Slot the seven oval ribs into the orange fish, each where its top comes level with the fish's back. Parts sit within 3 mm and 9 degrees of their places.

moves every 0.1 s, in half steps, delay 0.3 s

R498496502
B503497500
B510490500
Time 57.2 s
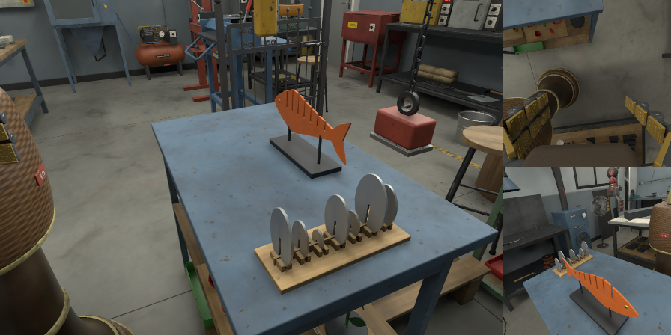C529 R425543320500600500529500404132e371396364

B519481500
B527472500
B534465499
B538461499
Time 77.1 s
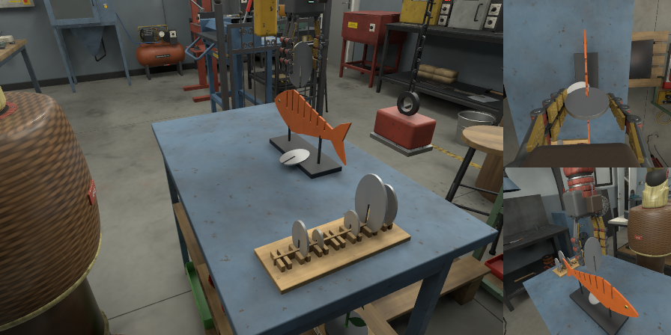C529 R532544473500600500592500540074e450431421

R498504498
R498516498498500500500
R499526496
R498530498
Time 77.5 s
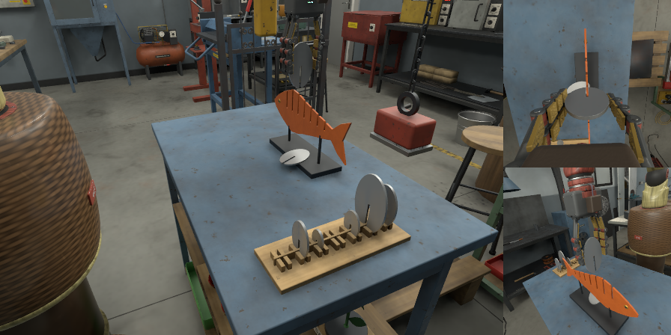C529 R532544473500600500592500540074e450431421

R498540498
R498550498
R497552495
R497546495
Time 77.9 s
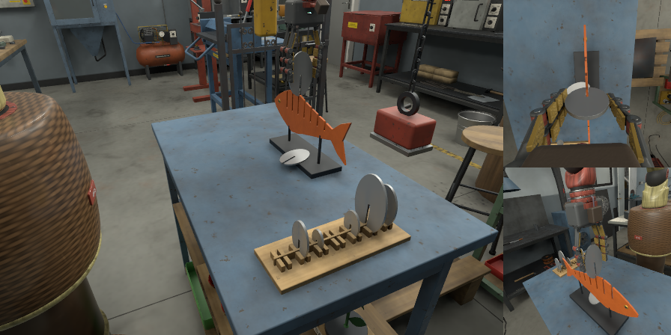C529 R532550473499600499592501540074e452434422

R499536496
R496528497
R498530498
R498544498
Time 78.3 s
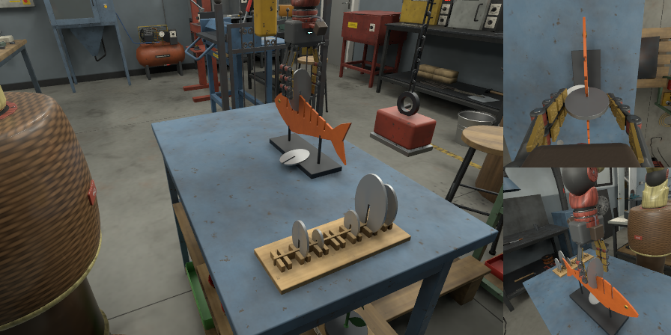C529 R532563473499600499592501540074e454440424

R498552498
R500546498
R498534498
R498518498
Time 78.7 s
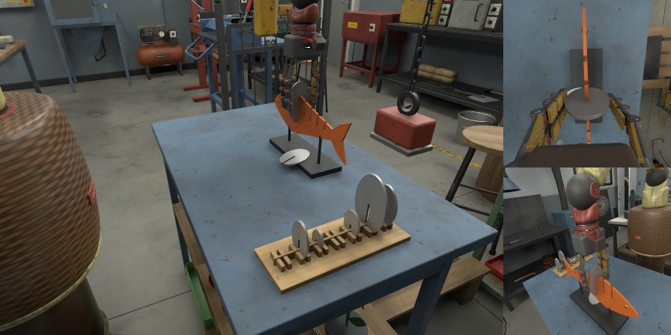C529 R532572473500600499592501540074e456445425

R498504498
hold
hold
R498496498500500500510
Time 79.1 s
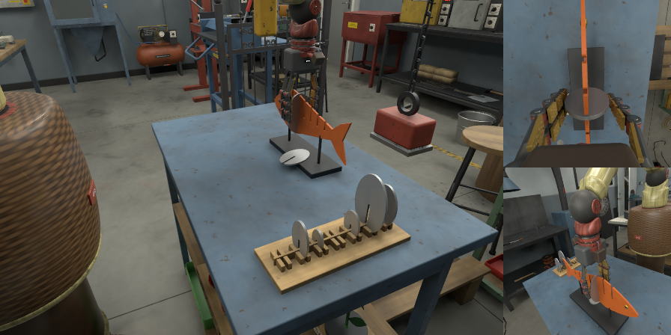C529 R532579473499600499592501540074e458450426

hold
hold
hold
hold
hold
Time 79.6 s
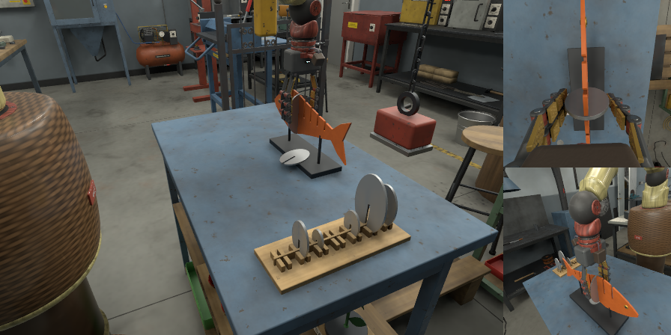C529 R532579473499600499592501540074e458451426

R499494496
R499480496
R498460498500500500480
R496430497
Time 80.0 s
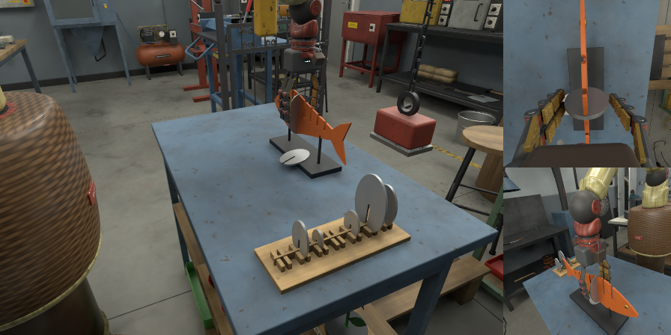C529 R532579473499600499592501540084e458451426

R495408493500502500500
R497398483502514500500
R495404469500526500500
R492424444500534502500
